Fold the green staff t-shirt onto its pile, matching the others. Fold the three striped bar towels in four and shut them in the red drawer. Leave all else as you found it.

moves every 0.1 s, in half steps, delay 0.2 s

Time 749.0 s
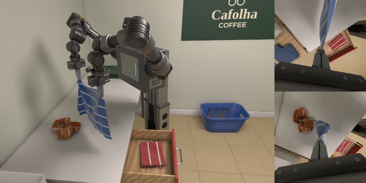C527 R395626556500600500581500559002e387539616 L445626487500600500581500558002e500536460

hold
hold
hold
hold
hold
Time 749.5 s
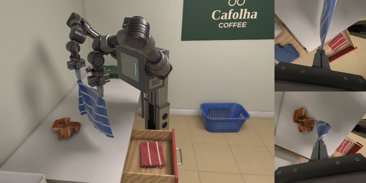C527 R395626556500600500581500559002e387539616 L445626487500600500581500558002e500536460

hold
hold
hold
hold
hold
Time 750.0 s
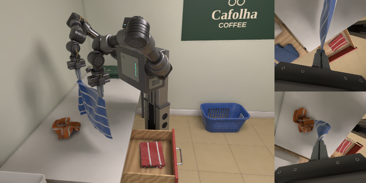C527 R395626556500600500581500559002e387539616 L445626487500600500581500558002e500536460

hold
hold
hold
hold
hold
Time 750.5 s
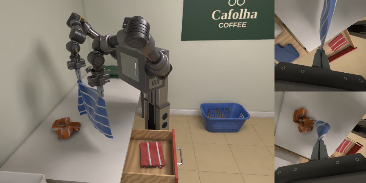C527 R395626556500600500581500559002e387539616 L445626487500600500581500558002e500536460

hold
hold
hold
hold
hold
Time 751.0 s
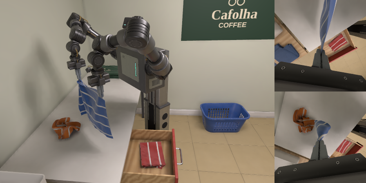C527 R395626556500600500581500559002e387539616 L445626487500600500581500558002e500536460

hold
hold
hold
B498500500
B490500500
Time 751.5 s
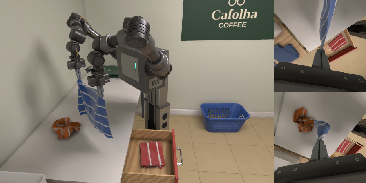C527 R395626556500600500581500559002e387539616 L445626487500600500581500558002e500536460

B478500499
B464500497
B452500495
B443501494
B437501495
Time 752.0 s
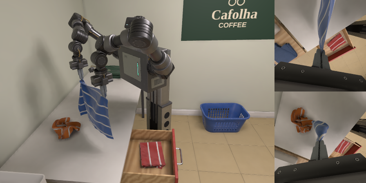C527 R405626562501600501581499559002e398539623 L455626494500600500581499559002e511536468

B434501497
B435501499
B437501498
B443501499
B451500500
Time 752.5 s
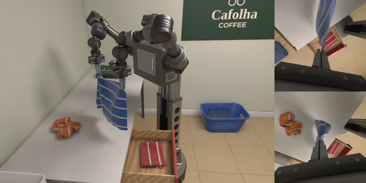C527 R430626582500600500582500558002e425539645 L479626513500600500582500558002e537536488

B462500501
R495502496 B475500500
B488500499
B494500495
B491501485
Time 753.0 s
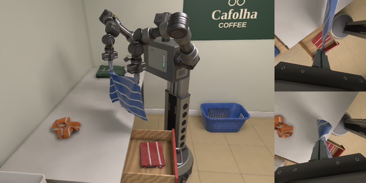C527 R448625595500600500582500558002e440539655 L497625525499600500582501557002e551536498

B481501472
R507496510 B472501460
L509492513 B464502449
B457503438
R502498506 B452503431
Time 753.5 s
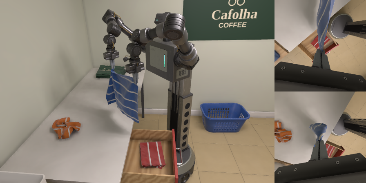C527 R451626609501600501586499550002e453539674 L494626535500600500587499550002e546536506

R498500501 L498500501 B449504427
B446504422
B444505419
B444504422
B446504424
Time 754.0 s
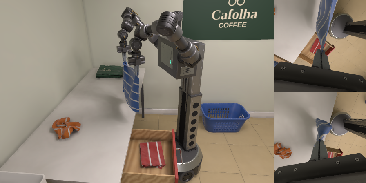C527 R475626651501600500597499526002e496539714 L497626569500600500597500526002e539536527

L500500497501500502500 B448504428
B453504432
B458503441
L498502497 B466502452
L497502495 B473502462
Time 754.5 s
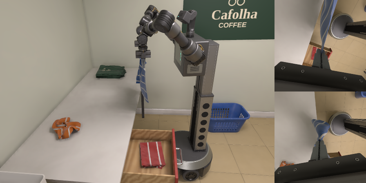C527 R512626686500600500600500499002e545539740 L510626601499600500600501499002e539536548

R495500496 B481501473
B490501486
R494502495 L495502496
hold
L496502498
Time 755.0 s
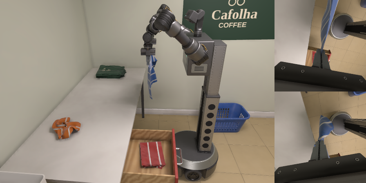C527 R528625696500600500599500489002e562539745 L518625611499600500599501489002e541536554

hold
R504498502
hold
hold
hold
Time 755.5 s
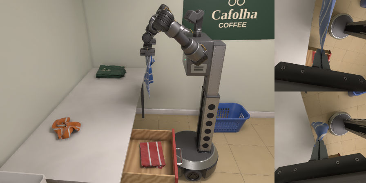C527 R527626696500600500599500488002e562539745 L518626611499600500599501488002e540536554

hold
hold
B500500500
hold
hold
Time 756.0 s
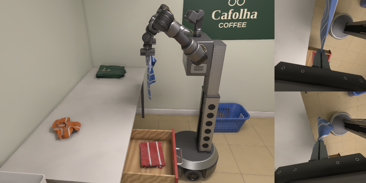C527 R527626696500600500599500488002e562539745 L517626611500600500599500488002e540537554

hold
hold
hold
hold
hold
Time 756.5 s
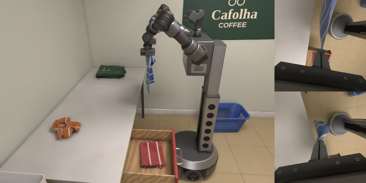C527 R527626696500600500599500488002e562539745 L517626611500600500599501488002e540537554

hold
hold
hold
hold
hold
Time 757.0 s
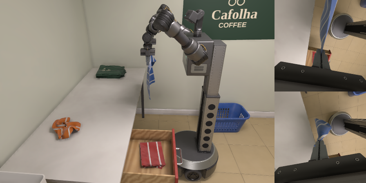C527 R527626696500600500599500488002e562539745 L517626611499600500599501488002e540536554

hold
hold
hold
hold
hold
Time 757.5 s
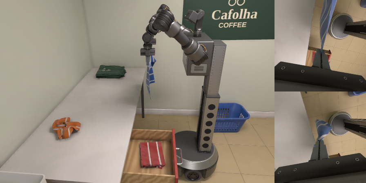C527 R527626696500600500599500488002e562539745 L517626611499600500599501488002e540536554

hold
hold
hold
hold
hold
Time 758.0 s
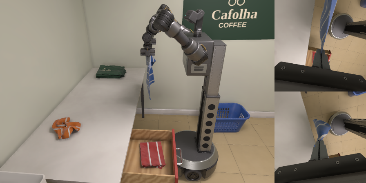C527 R527626696500600500599500488002e562539745 L517626611499600500599501488002e540536554

hold
hold
hold
hold
hold
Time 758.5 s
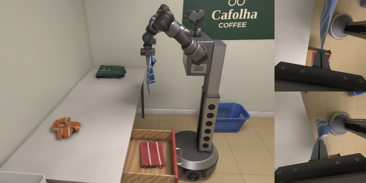C527 R527626696500600500599500488002e562539745 L517626611500600500599501488002e540536554

hold
hold
hold
hold
hold
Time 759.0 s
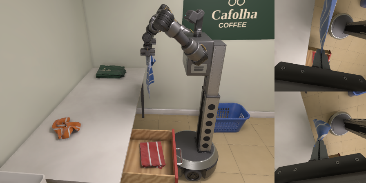C527 R527626696500600500599500488002e562539745 L517626611500600500599501488002e540536554

hold
hold
hold
hold
hold
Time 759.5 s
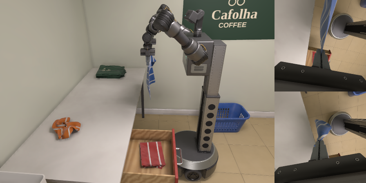C527 R527626696500600500599500488002e562539745 L517626611500600500599501488002e540536554

hold
hold
hold
hold
hold
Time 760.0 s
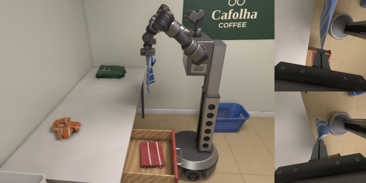C527 R527626696500600500599500488002e562539745 L517626611500600500599501488002e540536554

hold
hold
hold
hold
hold
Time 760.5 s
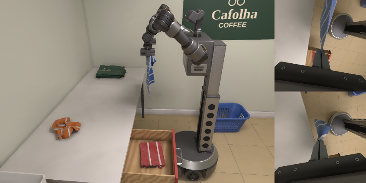C527 R527626696500600500599500488002e562539745 L517626611500600500599501488002e540536554

hold
hold
hold
hold
hold
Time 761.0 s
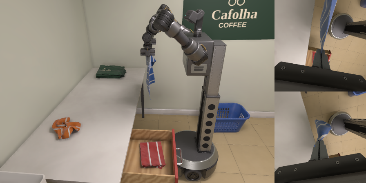C527 R527626696500600500599500488002e562539745 L517626611500600500599501488002e540536554

hold
hold
hold
hold
hold
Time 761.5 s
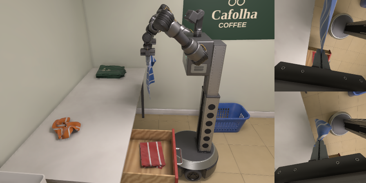C527 R527626696500600500599500488002e562539745 L517626611500600500599501488002e540536554

hold
hold
hold
hold
hold
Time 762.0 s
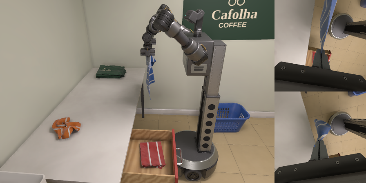C527 R527626696500600500599500488002e562539745 L517626611500600500599501488002e540536554

hold
R503514500 L502514499
R506530501 L502530496
R507550503 L504552495
R507562503500502500500 L504564492500502500500
R510576503 L506574491
R512580504e469542508 L506578491
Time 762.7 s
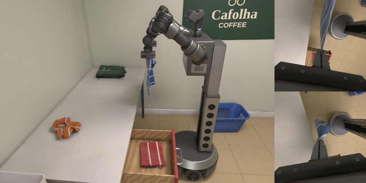C527 R528635696500600500599500488002e558544747 L518635610500600500599500488002e536541554

R515582504e469544505 L507582490500502500500
R515582504498502501500e468546503 L507582490
R513582505 L507582490
R512580504500502500500 L506580491500502500500e468550510
R512574504 L506574491e473548510
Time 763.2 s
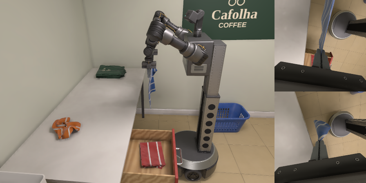C527 R532657697500600499599500487002e550556748 L520657608500600500599500487002e526554555

R511564505 L504564492e476544507
R508548504501502502500 L504548492e482536506
R507536503 L504534495
R505518504 L502516496
hold
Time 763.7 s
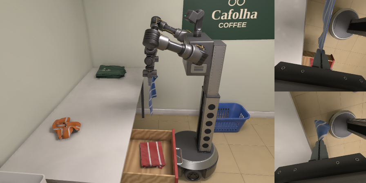C527 R534670697500600499599500486002e544567748 L521670606500600500599500486002e521564556

hold
L500498497
hold
hold
hold
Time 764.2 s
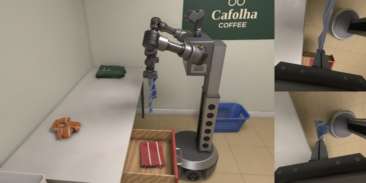C527 R534671697500600499599500486002e544567748 L521671606500600501599500486002e520564557

hold
hold
hold
hold
hold
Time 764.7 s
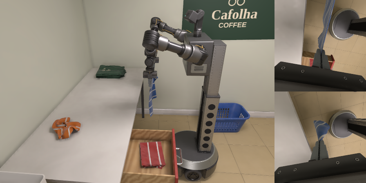C527 R534671697500600499599500486002e544567748 L521671606500600501599500486002e520564557

hold
hold
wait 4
R498498501497500500500 L498484501
R498498497496500501500 L499468506
R498498494491500501500 L502448513
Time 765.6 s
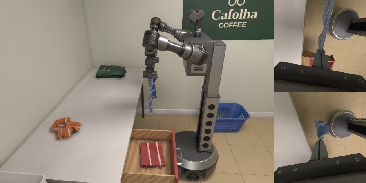C527 R534671697500600499599500486002e544567748 L521670607500600501599500486002e521564557

R497498490487500502500 L504434519
R497500485484500502500 L503424525
R497500482482500503500 L503420528
R498502480482500503500 L504420529499500498500e534440517
R498502480482500503500 L505420531
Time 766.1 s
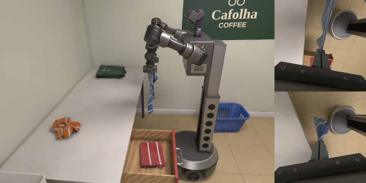C527 R533671695499599489599500486002e546571754 L521657611499600500599501486002e526553558

R497502478481500501500 L505422531
R497502478480500502500 L505422531
R497502478480502502500 L505422531
R497502478481502504500 L504422534
R495502476481500504500 L504424534
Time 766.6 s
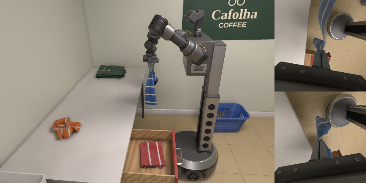C527 R533672689497596473599499486002e549577762 L522637618500600500599500486002e535540562

R497502475478500503500 L506424535
R496502473475500503500 L506426535e538458529
R496504473475500503500 L505424538
R497504472475500503500 L505426538
R496504471475500503500e515538524 L506426540
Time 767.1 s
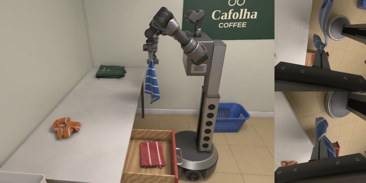C527 R531672683494590456599500486002e553585768 L524618627500600500599500486002e544530568

R496506471473502504500e516540523 L506426540
R496506471476502505500 L506428540
R497506472478500503500 L505434538500502500500
R498506477481500504500 L504442534
R497508482486500500500 L503454525
